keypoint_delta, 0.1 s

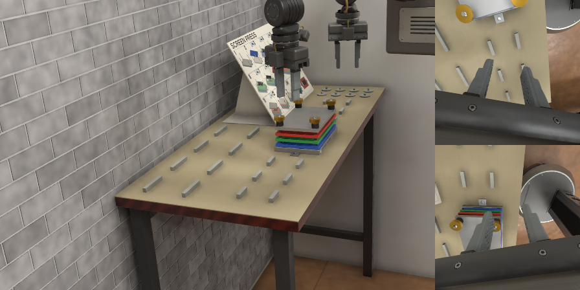R 355 379 1635, -1 100 0, 98 1 -18, 42. L 145 379 1359, 0 100 0, 60 0 -80, 42. Base. Camera 569, -3 35 94, 100 9 0

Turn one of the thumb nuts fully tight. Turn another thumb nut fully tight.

R503498503501501501501500501 L500498495501500499500500499 B500500500
